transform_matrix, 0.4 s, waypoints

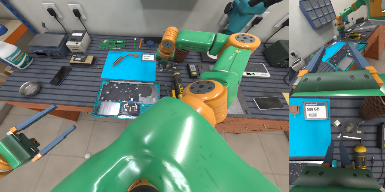R 338 -383 832, 20 -22 -95, -77 -64 -1, 17. L 317 119 970, 11 -99 -7, -95 -8 -31, 80. Camera 98 -40 1279, 32 -27 -91, -65 -76 0
right matrix: 0.608 -0.768 0.201 0.338 -0.735 -0.640 -0.225 -0.383 0.301 -0.011 -0.954 0.832; gripper: 0.017
left matrix: -0.300 -0.948 0.108 0.317 -0.100 -0.081 -0.992 0.119 0.949 -0.308 -0.070 0.970; gripper: 0.080

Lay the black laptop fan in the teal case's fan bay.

right matrix: 0.427 -0.895 0.132 0.329 -0.853 -0.447 -0.270 -0.404 0.300 0.003 -0.954 0.806
left matrix: -0.301 -0.948 0.108 0.317 -0.100 -0.081 -0.992 0.119 0.948 -0.309 -0.070 0.970
